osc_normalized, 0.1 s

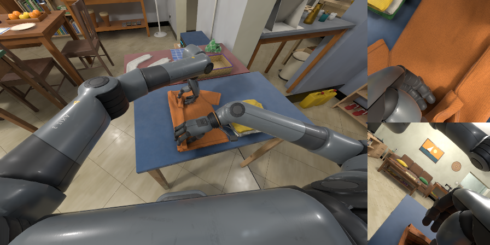R 351 -32 32, -6 49 -87, -14 86 50, 31, tips 17 23 123, 26 71 125, 6 71 124, -15 72 121. L 599 -55 34, 14 60 -78, 19 76 62, 32, tips 17 -23 123, 26 -71 125, 6 -71 124, -15 -72 121. Camera 122 -8 499, 57 -6 -82, -10 -99 0

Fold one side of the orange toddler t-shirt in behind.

[0.000, -0.001, 0.002, -0.007, 0.001, 0.007, 0.32, 0.000, 0.000, 0.000, 0.000, 0.000, 0.000, 0.000, 0.000, 0.000, 0.000, 0.000, 0.000, 0.001, 0.001, 0.004, -0.007, 0.001, 0.000, 0.31, 0.000, 0.000, 0.000, 0.000, 0.000, 0.000, 0.000, 0.000, 0.000, 0.000, 0.000, 0.000]
